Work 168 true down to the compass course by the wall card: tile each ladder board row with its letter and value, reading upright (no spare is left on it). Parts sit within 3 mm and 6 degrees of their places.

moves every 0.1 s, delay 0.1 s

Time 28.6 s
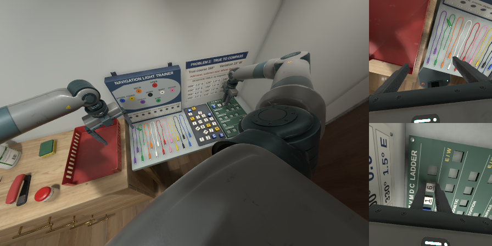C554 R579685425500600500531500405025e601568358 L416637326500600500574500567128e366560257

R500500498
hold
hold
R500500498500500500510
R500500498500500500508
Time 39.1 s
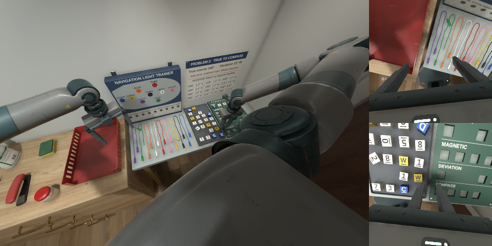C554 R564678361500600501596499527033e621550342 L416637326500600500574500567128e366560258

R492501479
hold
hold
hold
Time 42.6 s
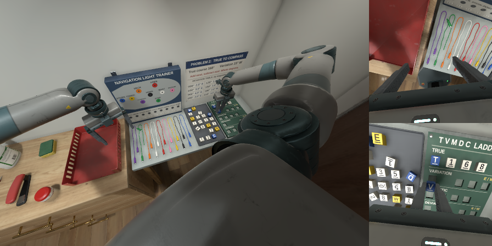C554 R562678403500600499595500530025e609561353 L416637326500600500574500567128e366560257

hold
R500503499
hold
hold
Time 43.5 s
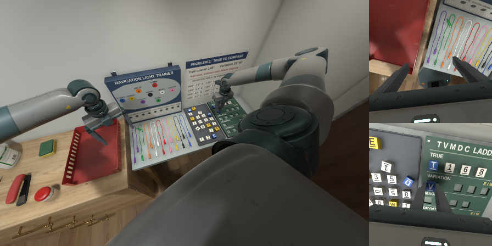C554 R562681404500600500595500531025e608562354 L416637326500600500574500567128e366560257

R500507498
R500508499
R500508499
hold
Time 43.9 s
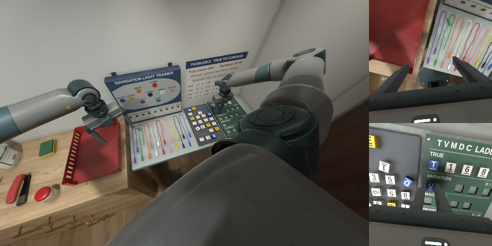C554 R562684404500600500595500531025e607563354 L416637326500600500574500567128e366560258

hold
hold
R500499498500499500510
R500499498500499500508
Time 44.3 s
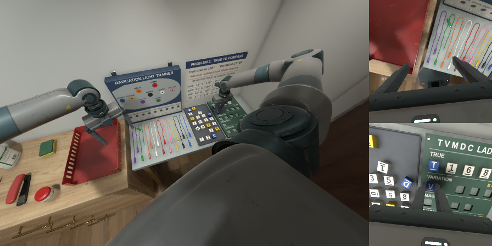C554 R562685404500600500595500531027e607564354 L416637326500600500574500567128e366560258

R500498498
R500491499
R499484498
R494480495
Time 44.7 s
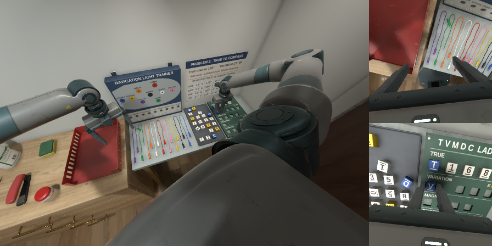C554 R562684404500600500595500531033e608563354 L416637326500600500574500567128e366560257

R485482490
R471487482
R457492474
R445495468500499500500e485506512
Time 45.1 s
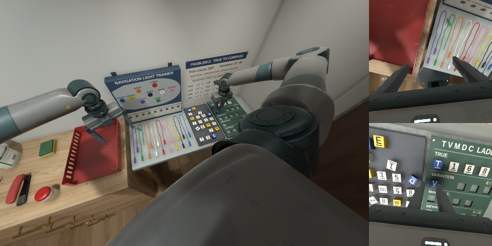C554 R556679401500600500595500531033e608562354 L416637326500600500574500567128e366560258

R441497465
R439498464
R440499463500499500500
R440499463
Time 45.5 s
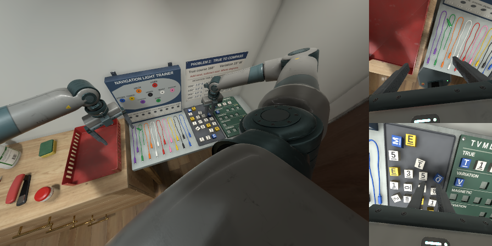C554 R537678389500600500595500532033e601565359 L416637326500600500574500567128e366560258

R443499465500499501500
R454500472
R468501480
R483501489
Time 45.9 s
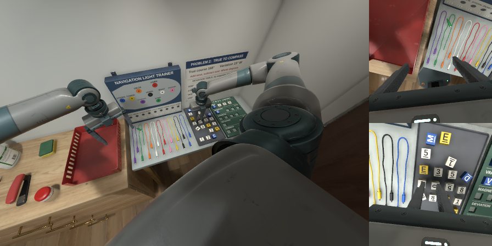C554 R520678379500600500594500533033e593571363 L417637326500600500574500567128e367560258

hold
hold
hold
hold
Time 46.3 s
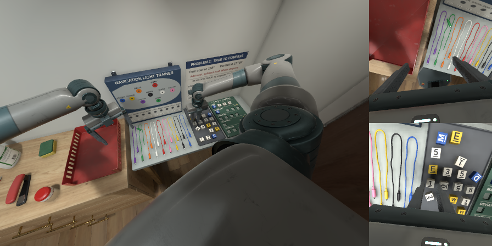C554 R517679377500600500594500533033e591572364 L417637326500600500574500567128e366560258

R499507499
R499515499
R500519499
R500517499
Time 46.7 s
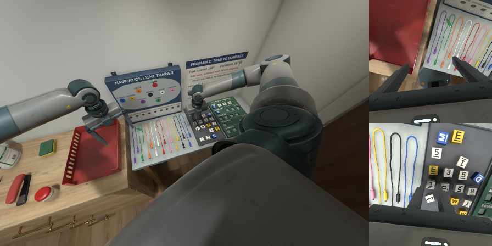C554 R516683377500600500594500533033e590574364 L417637326500600500574500567128e366560258

R500511499
hold
R500501498
hold
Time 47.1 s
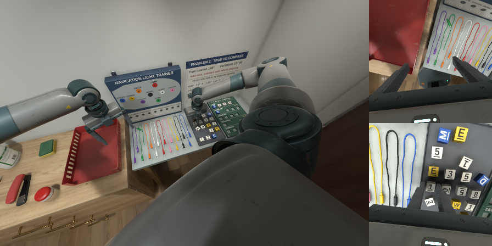C554 R516686377500600500594500533033e589575364 L417637326500600500574500567128e366560258

R500499499500500500467
R500499499
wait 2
R500497499
R500489499
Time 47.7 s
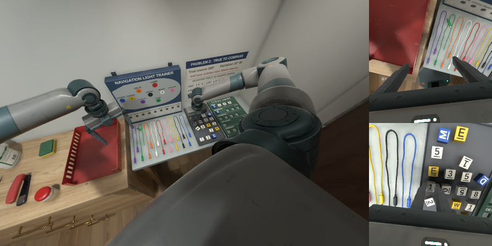C554 R516686377500600500594500533025e589575364 L417637326500600500574500567128e366560258

R501480499
R506475501
R515476505
R530481514
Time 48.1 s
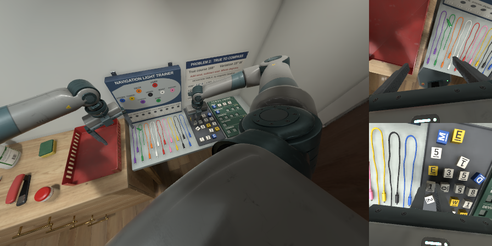C554 R517680378500600500594500533025e593572363 L417637326500600500574500567128e367560258

R544488521
R555493526
R561497529500501500500
R562498530501501499500
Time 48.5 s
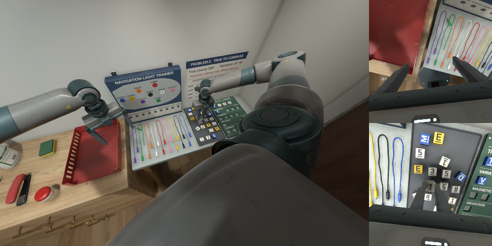C554 R532676385499600500594501533025e603565358 L417637326500600500574500567128e366560258

R562498530
R562498530501501499500
R563498530
R562498530
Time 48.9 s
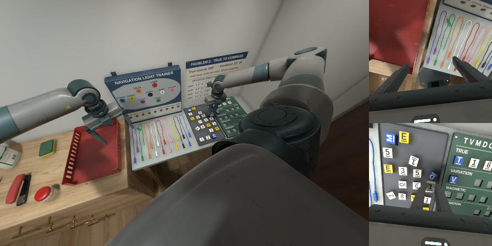C554 R552676396500600500595500532025e610560353 L416637326500600500574500567128e366560258

R562499530
R561499529
R558500528501501500500
R546503521
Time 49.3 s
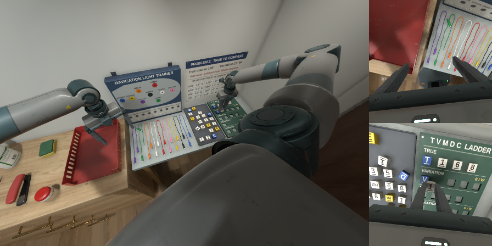C554 R573677406500600500595500532025e613557350 L416637326500600500574500567128e366560258

R532506515
R517509507
R508509503
R502506500
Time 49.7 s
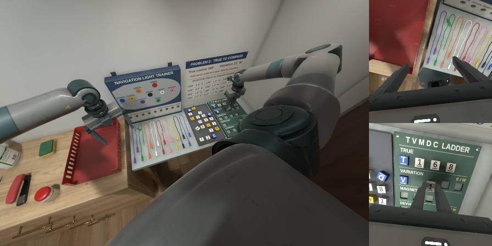C554 R583679411500600500595500531025e612559350 L416637326500600500574500567128e366560257

hold
hold
hold
R500501498
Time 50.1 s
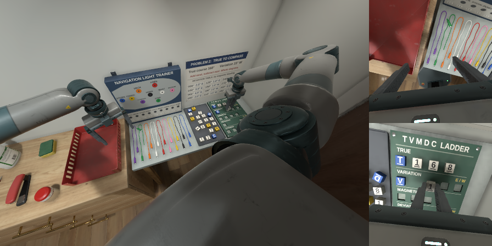C554 R584681411500600501595500531025e612559350 L416637326500600500574500567128e366560257

R500503498
R500506498
R500507498
R500508498
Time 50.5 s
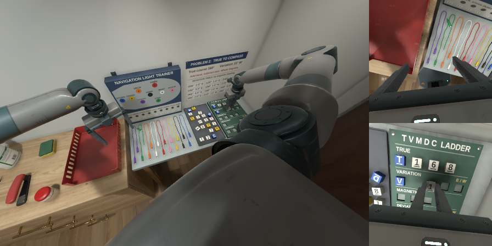C554 R584683411500600500595500531025e612560351 L416637326500600500574500567128e366560257

R500507498
R500505498
hold
hold
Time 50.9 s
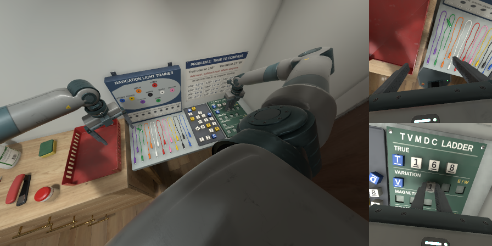C554 R584685411500600501595500531025e611561352 L416637326500600500574500567128e366560258

hold
R500499499500500500510
R500499499500500500508
hold
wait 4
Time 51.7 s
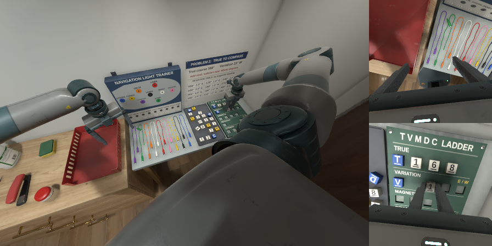C554 R584685411500600500595500531033e611561352 L416637326500600500574500567128e366560258

hold
R500494498
R500487498
R496481498
R490481497
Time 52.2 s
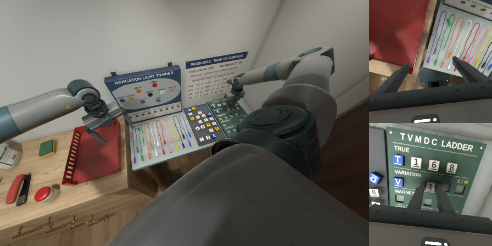C554 R584683411500600500595500531033e612560351 L416637326500600500574500567128e366560257

R475484495500499500500
R458490492
R444494490500498500500
R435497489e481512516
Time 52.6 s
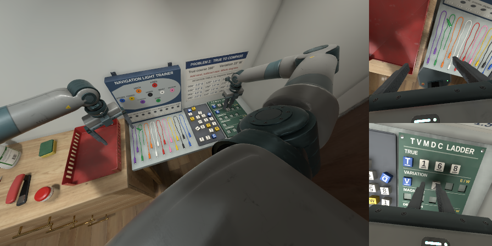C554 R575678410500600500595500532033e611560352 L416637326500600500574500567128e366560258

R432498488500498500500e476513519
R431498488500498500500
R432498488500498500500
R432498487500498500500
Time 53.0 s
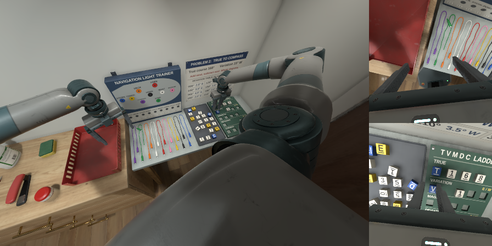C554 R553678406500600500594500534033e603564357 L416637326500600500574500567128e366560257

R431498487
R431499487499498500500
R432499488500498500500
R433499488e457517520
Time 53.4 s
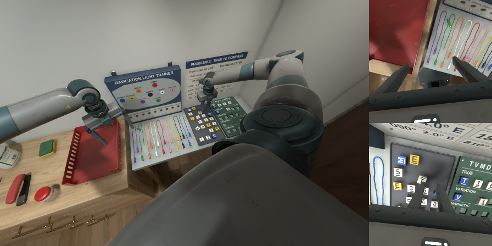C554 R530678402500600500593500536033e592570364 L417637326500600500574500567128e366560258

R442500489500498500500e461512517
R456501491
R473501494
hold
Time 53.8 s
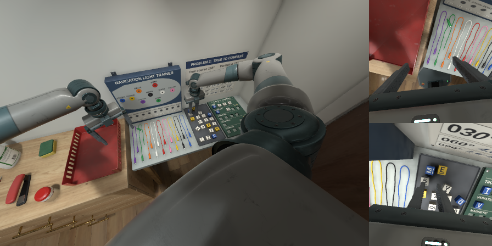C554 R512679399501600500593499537033e581574369 L417637326500600500574500567128e367560257

R496499498
hold
hold
hold
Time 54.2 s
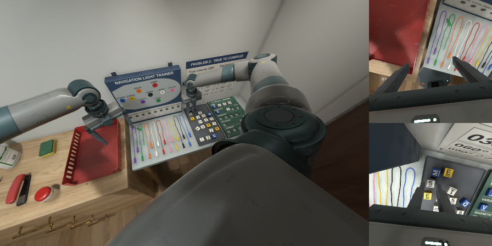C554 R509679399500600500593500538033e580574369 L417637326500600500574500567128e366560258

R500506499
R500514500501500501500
R500518500
R500517499
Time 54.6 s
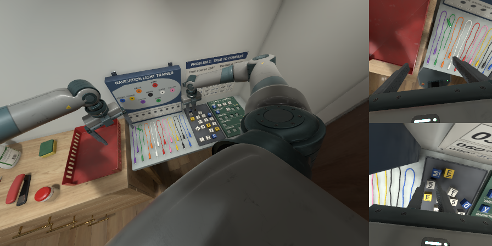C554 R509683399500600500593500538033e579576369 L417637326500600500574500567128e367560258

R500511499
R500506498500500500467
hold
hold
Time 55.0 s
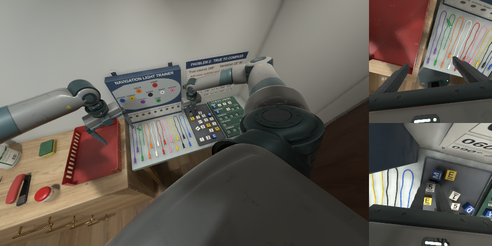C554 R509686399500600500593500538025e578577369 L417637326500600500574500567128e367560258

hold
R500497498
R500489498
R502480499
R508475501
R518475502
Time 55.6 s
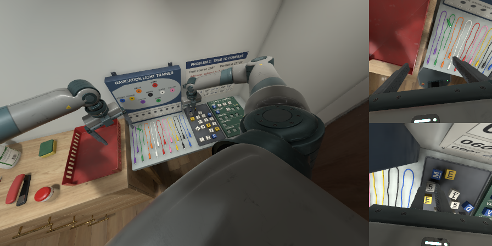C554 R510682399500600500593500538025e581575369 L417637326500600500574500567128e367560257

R537481505500501500500
R556487509
R571494511500502500500
R577497513500502500500
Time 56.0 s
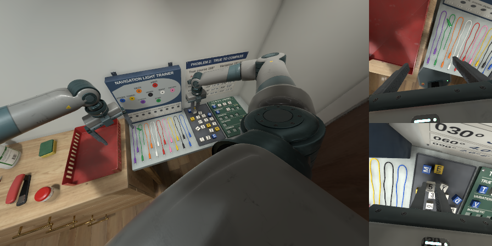C554 R523677402500600500593500537025e592569364 L417637326500600500574500567128e367560258

R579498513500502500500
R578498513500502500500
R578498513
R578499513501502499500
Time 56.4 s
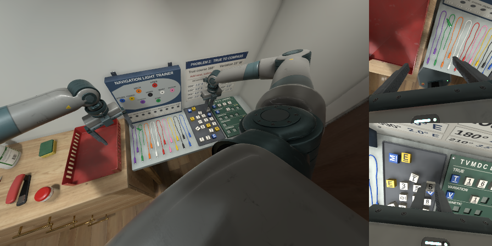C554 R548677406499600500594501535025e604563357 L416637326500600500574500567128e366560257

R579499513501502499500
R579499512500502499500
R578499512500502500500
R573500512500502500500
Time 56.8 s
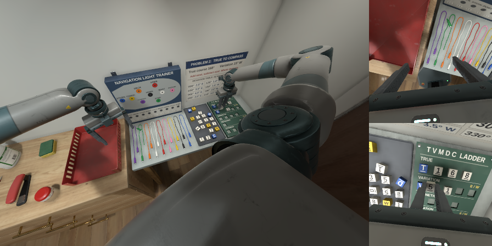C554 R575677411500600500594501533025e612559351 L416637326500600500574500567128e366560257

R559503509
R541506507501501499500
R522509502
R509509501
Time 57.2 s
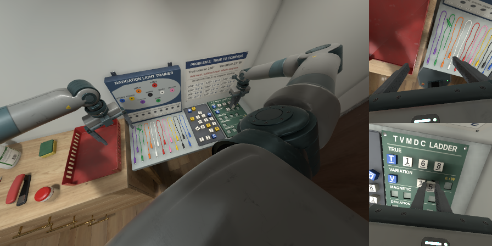C554 R593678415499600500595501531025e613558350 L416637326500600500574500567128e366560257

R502506499
hold
R500500498
hold
